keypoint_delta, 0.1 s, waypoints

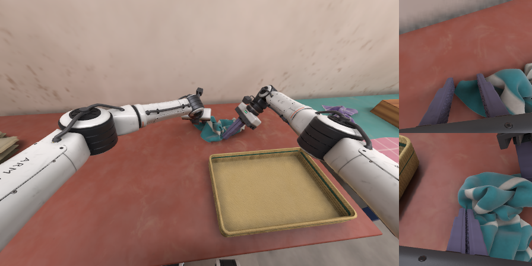R 131 478 458, -59 79 -14, -23 0 97, 2. L -8 471 567, 5 79 61, 100 1 -8, 44. Base. Head 0 45. Camera 1297, 0 71 71, 100 0 0

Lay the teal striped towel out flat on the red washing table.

R500502499500502505502502497 L501504500 B500500500 E502500
